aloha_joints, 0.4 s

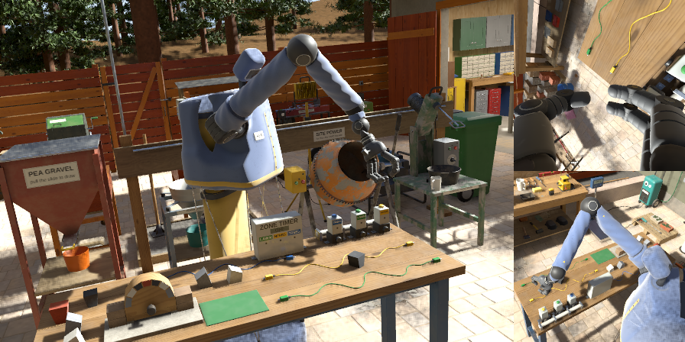R joints 127 9 -131 114 -62 -9 23, 796 -43 282, 52 -19 -83, -81 19 -55, 25, tips 0 -25 158, 15 22 160, -15 22 160. Torso joints 797. Base. Camera 1323 -1892 852, -53 81 -25, 85 52 -9
[2.210, 0.151, -2.287, 1.995, -1.082, -0.162, 0.405, 0.16, 0.000, -0.025, 0.158, 0.015, 0.022, 0.160, -0.015, 0.022, 0.160, 0.797, 0.000, 0.000, 0.000]

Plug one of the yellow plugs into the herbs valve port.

[2.042, 0.299, -2.317, 1.901, -0.910, -0.222, 0.479, 0.16, 0.000, -0.024, 0.159, 0.015, 0.022, 0.161, -0.015, 0.022, 0.161, 0.797, 0.000, 0.000, 0.000]
